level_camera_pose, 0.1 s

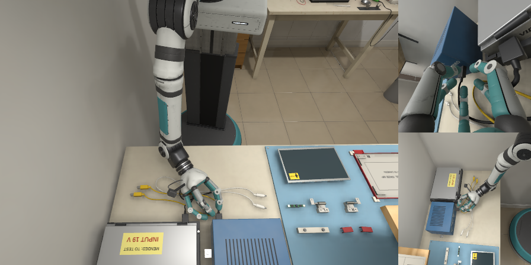R 45 673 154, 56 30 -77, 16 88 46, 38, tips 0 -25 147, 29 -10 147, 17 23 146, -18 21 146, -24 -8 146. Base. Camera 1525, 0 82 57, 100 0 0
R511668288556530423516588546038t500500500i500500500m500500500r500500500l500500500 B500500500

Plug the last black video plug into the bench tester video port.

R509667291556535425513586550041i498501500m501502500r500501501l499500500
